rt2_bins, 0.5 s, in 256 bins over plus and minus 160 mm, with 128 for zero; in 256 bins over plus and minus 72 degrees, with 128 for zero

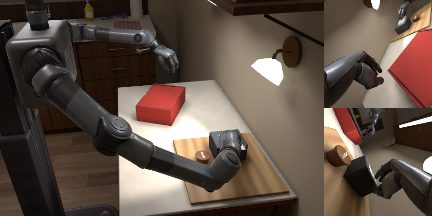R 693 -264 95, 59 44 -67, 1 83 56, 21, tips 17 30 122, 26 69 124, 6 68 124, -13 41 61. L 572 347 168, 31 -6 -95, -70 66 -27, 12, tips 17 -32 123, 25 -61 125, 6 -61 125, -13 -40 67. Base. Camera 311 -1103 770, 12 86 -49, 99 -16 -3

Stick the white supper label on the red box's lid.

0 128 135 143 128 128 128 220 128 130 129 127 123 129 128 124 129 128 127 133 128 128 128 128 128 128 221 128 128 128 128 128 128 128 128 128 128 128 128 128 128 128
